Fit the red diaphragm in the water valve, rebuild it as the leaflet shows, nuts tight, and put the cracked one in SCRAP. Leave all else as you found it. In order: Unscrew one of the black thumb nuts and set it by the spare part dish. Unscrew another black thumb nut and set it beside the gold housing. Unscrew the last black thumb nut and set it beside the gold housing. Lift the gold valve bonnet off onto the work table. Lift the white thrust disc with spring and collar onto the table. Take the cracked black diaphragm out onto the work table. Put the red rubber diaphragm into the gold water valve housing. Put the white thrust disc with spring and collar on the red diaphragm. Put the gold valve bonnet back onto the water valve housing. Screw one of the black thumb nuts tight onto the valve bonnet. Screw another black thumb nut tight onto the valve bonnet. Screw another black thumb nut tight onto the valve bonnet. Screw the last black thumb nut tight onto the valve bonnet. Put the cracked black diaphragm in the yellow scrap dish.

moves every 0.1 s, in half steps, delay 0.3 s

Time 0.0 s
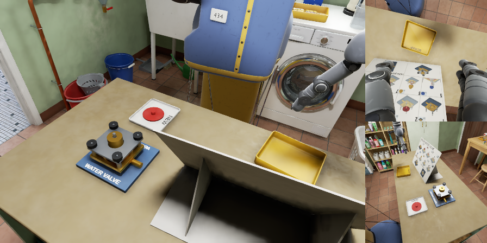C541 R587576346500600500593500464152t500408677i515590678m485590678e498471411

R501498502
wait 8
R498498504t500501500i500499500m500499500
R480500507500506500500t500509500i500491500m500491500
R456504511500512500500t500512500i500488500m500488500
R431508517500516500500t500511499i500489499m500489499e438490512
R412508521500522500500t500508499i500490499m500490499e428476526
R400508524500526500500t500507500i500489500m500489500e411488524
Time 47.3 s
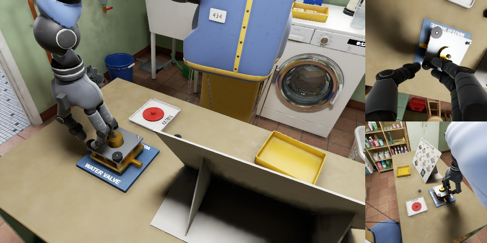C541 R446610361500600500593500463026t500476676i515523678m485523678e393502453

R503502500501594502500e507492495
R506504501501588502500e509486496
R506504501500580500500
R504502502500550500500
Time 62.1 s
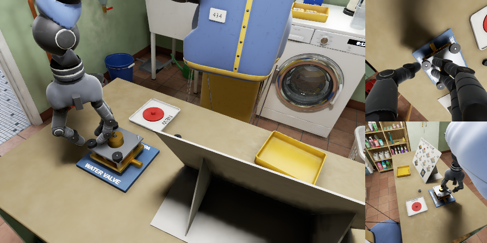C541 R446610360500600500594500535025t500476676i515523678m485523678e395498453

R504498502501596502500
R505498504500594500500e494522495
R504498502500596500500
R504496502500598500500e495516496
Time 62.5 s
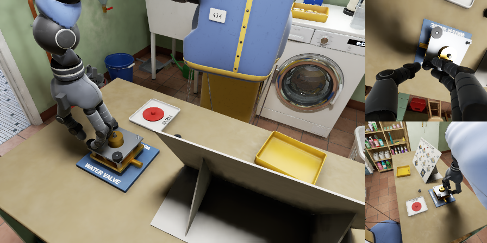C541 R446610361500600500593500462025t500476676i515523678m485523678e393502453

R506500501500594500500e506490498
R506504501500590500500e508488497
R504506502501582502500
R503508500500550500500e498508497
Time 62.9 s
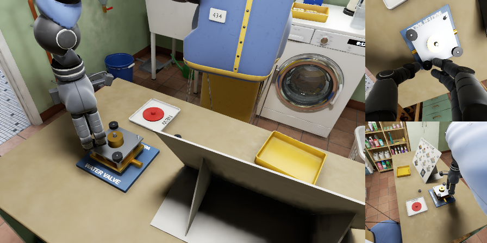C541 R446610361500600500545500411025t500476676i515523678m485523678e391505453

R503510500e502498499
R504506502498502501500e503496500
hold
hold
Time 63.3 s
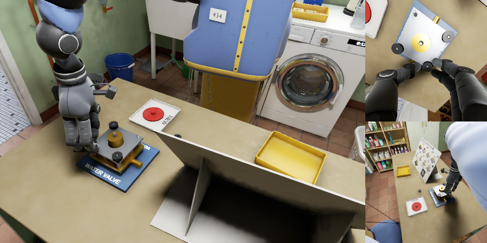C541 R446612361500600500499500400025t500476676i515523678m485523678e393504452

hold
Rt500503500i500496500m500495500
R501496502t500509500i500490500m500494500e502496499
Rt500504500i500495500e506488501
R503494500t500504500i500499500m500500499
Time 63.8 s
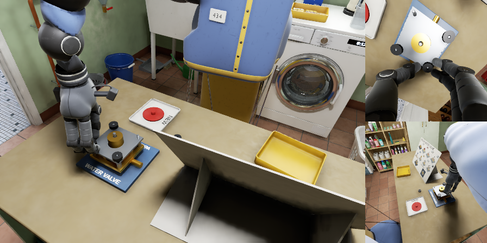C541 R446613361500600500499500400025t500476676i515523678m485523678e393503452

Rt500502499i500498499m500496499
Rt500506498i500494498m500493498
Rt500508497i500493498m500491498
Rm500492497
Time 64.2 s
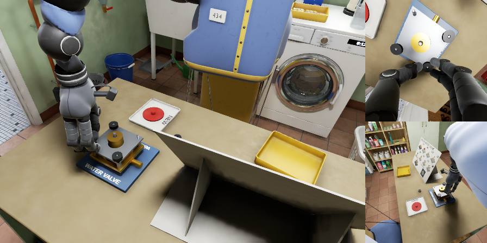C541 R446613361500600500499500400017t500480677i515519678m485520679e394500453

Rt500508497i500494498
hold
R504496502500494500500e503494498
R504496502500464500500e510478500
R501496502500432500500
R501496502500416500500t500509497m500492498e508484501
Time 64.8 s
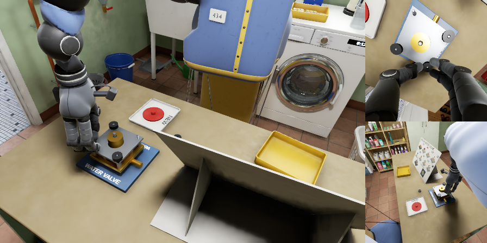C541 R446613361500600500499500400015t500481676i515517678m485519678e394501453

R501496502500408500500t500510496i500493498m500491497
R501496502500404500500t500511496m500490497
R503496500500406500500t500512495i500492497
R503496500500412500500i500493497
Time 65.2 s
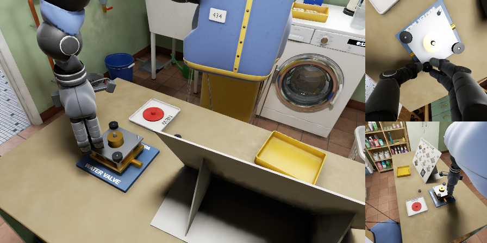C541 R446613361500600500548500412014t500481676i515517678m485519678e396496453

R504496502500412500500
R504496502500408500500e510486497
R504496502500404500500
R506496501500400500500e515480497
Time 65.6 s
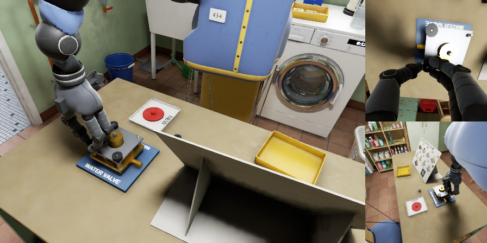C541 R445613361500600500593500463014t500481676i515516678m485518678e397493454

R506496501500400500500
R506496501500402500500e518478497
R506496501500404500500
R505496504500402500500
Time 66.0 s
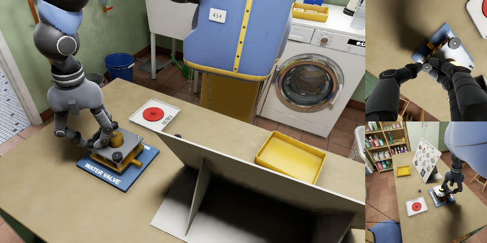C541 R445613360501600500594500533014t500481676i515515677m485518678e400489454

R505496504498402501500e519476496
R505496504498404501500i500496499m500492497
R507494503500402500500
R505496504500400500500e524476495
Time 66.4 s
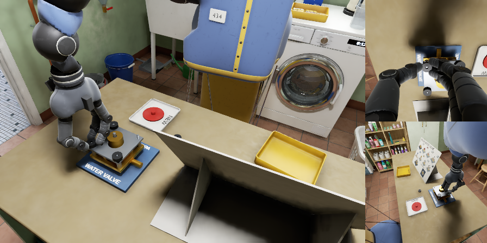C541 R445613360501600500548500588014t500480676i515515677m485517678e404484453

R506496505500398500500
R506494505500398500500
R506496505500400500500e527476496
R505496507500398500500e531472495
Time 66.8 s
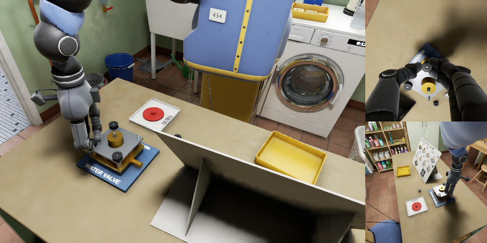C541 R446613359500600500476500597014t500480676i515515678m485517678e409478453

R503496505500398500500e530474494
R503496505500400500500
R503496505500402500500
R502498506500402500500e515492494
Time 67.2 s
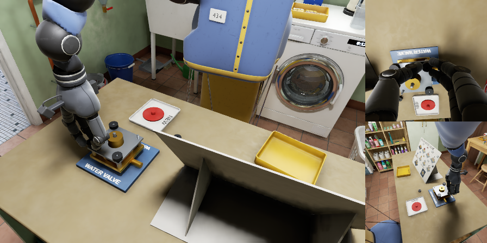C541 R446612360500600500415500553014t500481676i515516678m485518678e415471452

R502496506500402500500e504500495
R501496504500408500500e498506497
R501494504500442500500e493510497
R502490503501478502500e487514499
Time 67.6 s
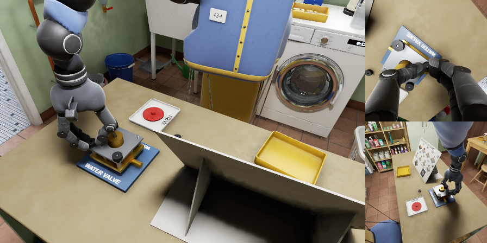C541 R447612360500600500402500482014t500481676i515516678m485518678e420466452

R502490503e488512496
Ri500493498
hold
hold
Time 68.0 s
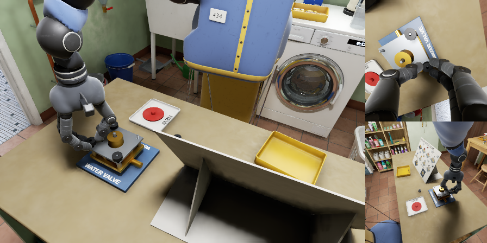C541 R447611360500600500414500448014t500482676i515516678m485519679e419467453

R501488502e493510500
R501480502e485512503
R502472503e477516506
R503468500500504500500e469524508
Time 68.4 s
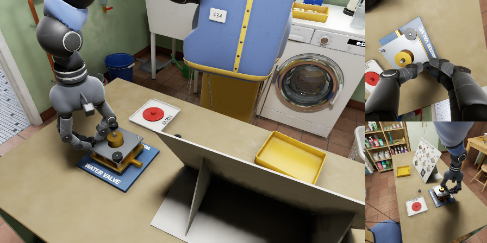C541 R447611360500600500414500449014t500482676i515517678m485519679e418467453

R498470504500524500500e448548510
R487472509502550499500e428572512
R467482519502570499500e425574522
R450494530501582502500m500489496
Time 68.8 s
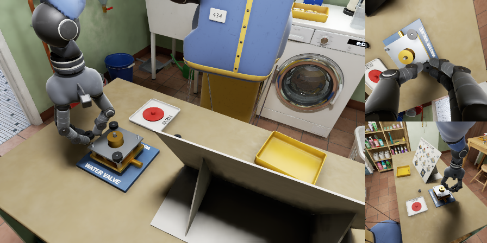C541 R446605361500600500413500452013t500482676i515516678m485519679e414470455

R445500536501594502500
R445504536501602502500
R449518531501604502500e458542530
R460530523501602502500e465542520
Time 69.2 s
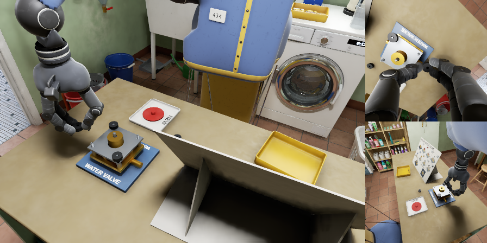C541 R438603365500600500400500504013t500482676i515516678m485519679e399482462

R476544515501600502500e469548508
R487554509501596502500e473552497
R495562506501594502500e476554490
R501566504498594501500e479556488
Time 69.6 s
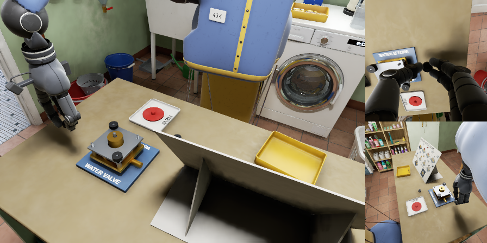C541 R428608371501600500431500573013t500482676i515516678m485519679e390490469

R502566503498590501500e480554489
R502560503500582500500
R503542500500560500500
R503522500498532501500
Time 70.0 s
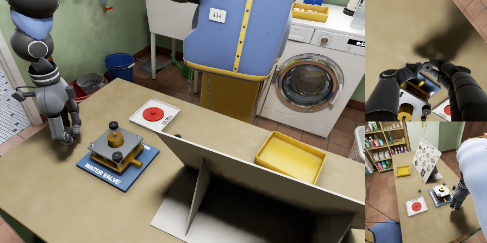C541 R426622372500600500495500600013t500482676i515516678m485519679e385501468

R504506502498512501500
hold
R503496500500500500500
hold
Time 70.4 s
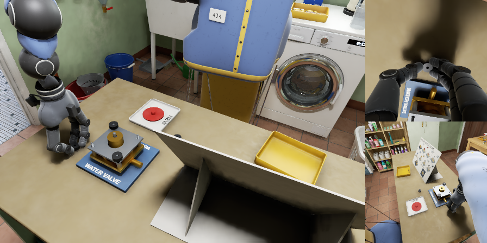C541 R426631372500600500532500595013t500482676i515516678m485519679e383509466

Rt500511496m500490496
Rt500505498i500497499m500495498
Rt500499500i500501500m500501500
Rt500498500i500502500m500502500
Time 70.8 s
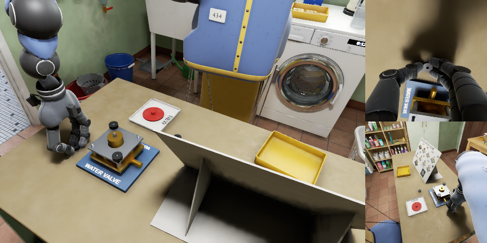C541 R426631372501600500533500595013t500482676i515516678m485519679e383509466

Rt500497500i500503500m500503500
Rt500497500i500504500m500503500
Rt500493500i500508500m500506500
Rm500505500
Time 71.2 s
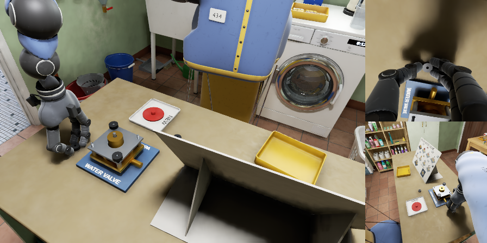C541 R426631372501600500533500595017t500480676i515518678m485521679e383509466

Rt500496500m500503499
hold
hold
R503484500500516500500
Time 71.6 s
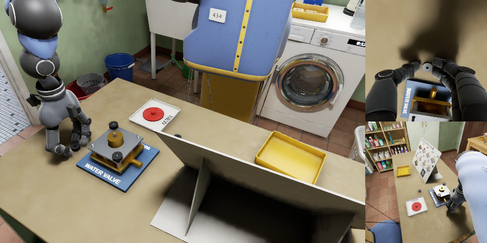C541 R426631372501600500532500595030t500473676i515525678m485526679e383509466

R503464500500542500500
R501440502500566500500e501486512
R501426502501586502500e502478513
R507420503501596502500e503480510
R511426502500596500500e503484508
